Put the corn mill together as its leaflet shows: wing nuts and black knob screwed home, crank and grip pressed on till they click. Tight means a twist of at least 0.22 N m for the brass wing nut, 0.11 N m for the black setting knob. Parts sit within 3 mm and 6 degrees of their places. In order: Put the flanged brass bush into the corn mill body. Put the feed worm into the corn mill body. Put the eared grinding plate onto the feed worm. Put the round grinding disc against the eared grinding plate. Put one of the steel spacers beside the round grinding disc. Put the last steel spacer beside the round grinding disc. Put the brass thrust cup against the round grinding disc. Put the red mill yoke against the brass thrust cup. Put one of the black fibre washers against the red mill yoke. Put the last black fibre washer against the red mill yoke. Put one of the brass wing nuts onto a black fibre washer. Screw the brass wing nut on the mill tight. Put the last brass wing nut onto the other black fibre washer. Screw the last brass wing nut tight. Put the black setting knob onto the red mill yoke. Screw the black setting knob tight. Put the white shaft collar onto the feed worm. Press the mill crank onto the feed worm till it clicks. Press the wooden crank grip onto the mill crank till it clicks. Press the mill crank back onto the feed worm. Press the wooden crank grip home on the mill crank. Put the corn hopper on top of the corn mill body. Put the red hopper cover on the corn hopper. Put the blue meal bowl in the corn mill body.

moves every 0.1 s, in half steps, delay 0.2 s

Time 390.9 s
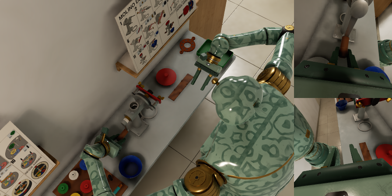C562 R534848448452561437421501561041e633810488 L446868397544568558580499440024e454813303

hold
hold
L511500510
L508500506
L504500502
L501500498
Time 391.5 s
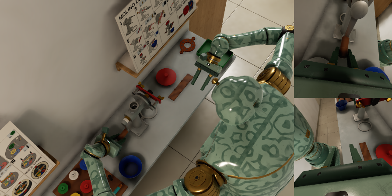C562 R534848448452561437421501561041e633810488 L446868397544568558580499440024e454813303

L498500495
L496500494
L496500494
hold
hold
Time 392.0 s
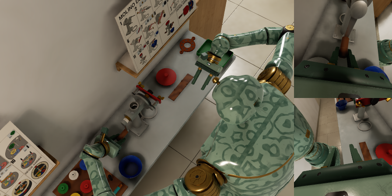C562 R534848449452561437421501561041e633810488 L446867396545568558580499440024e454813302

hold
L499504497500500500500
L500504500500500500512
hold
L500502500
hold
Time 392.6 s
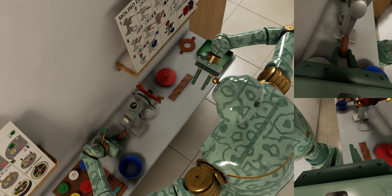C562 R534848448452561437421501561041e633810488 L446868396545567558580499440036e454813302

L501498498
L493500488
L484500479
L479500474
L481500475
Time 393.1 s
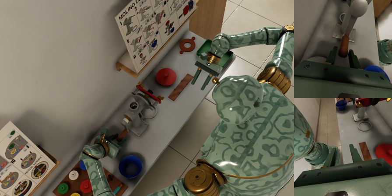C562 R534848448452561437421501561041e633810488 L445868395545568558580499440036e454812301

L490498484
hold
hold
hold
L513494491
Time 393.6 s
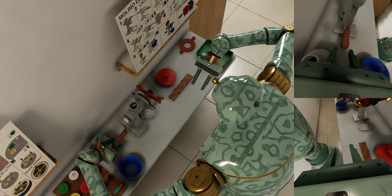C562 R534848448452561437421501561041e633810488 L442868391545567558580499440036e454812300

L527486480503500499500
L548474465504502497500
L567462457504502497500
L581456461504502497500
L589454472504502495500
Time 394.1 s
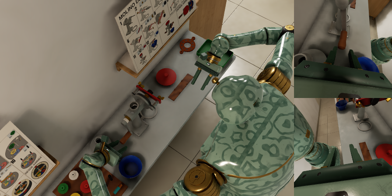C562 R534848448452561437421501561041e633810488 L449864386546566559579499439036e456810293

L593454483504502495500
L592456489504502495500
L588462492503504495500
L597470491502508492500
L513492495501500503500 B500500500
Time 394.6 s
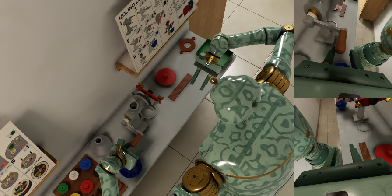C562 R532849449453561437421502561041e633810488 L466852381545563563581501442042e463803278

hold
L514498494501502503504
hold
L497500501
hold
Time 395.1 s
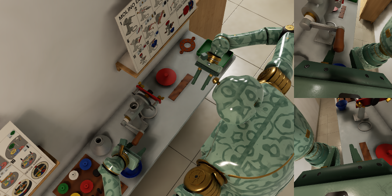C562 R534848448452561437421501561041e633810488 L468851380544563564582502442044e464803277

hold
hold
L495500502
L492502503
L489504504
L489504504
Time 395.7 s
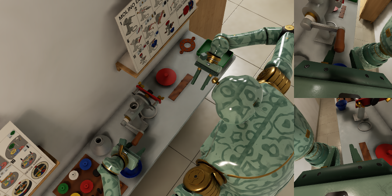C562 R534848448452561437421501561041e633810488 L467852381544563564581502442044e463803278

L489504504
L488504503
L490504502
L493502501
L496500500
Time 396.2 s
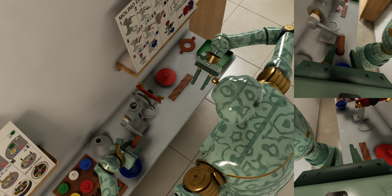C562 R534848448452561437421501561041e633810488 L464853382544563564581502442044e462804280

L497500501
L500500500
hold
hold
L498508504
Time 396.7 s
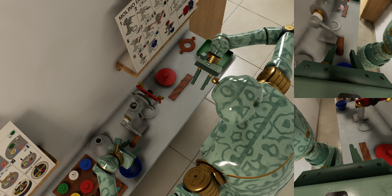C562 R534848448452561437421501561041e633810488 L462853382544563564581502442044e462804280

L492516507498502499500
L488522512
L487526514497502501500
L486528515
L484526515497500501500
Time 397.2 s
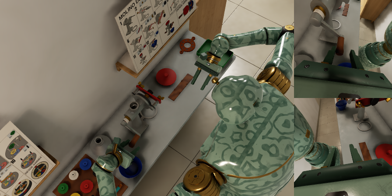C562 R534848448452561437421501561041e633810488 L460857384545564563581501441044e460807284

L481524515497500501500
L479522516497502501500
L478520518497502501500
L478518518496502503500
L477514520496500503500
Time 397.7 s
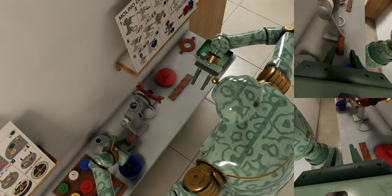C562 R534848448452561437421501561041e633810488 L455864388545565561580500440044e457811291

L474510521497500501500
L474508523497500501500
L474506521
L481504517497502501500
L485502513
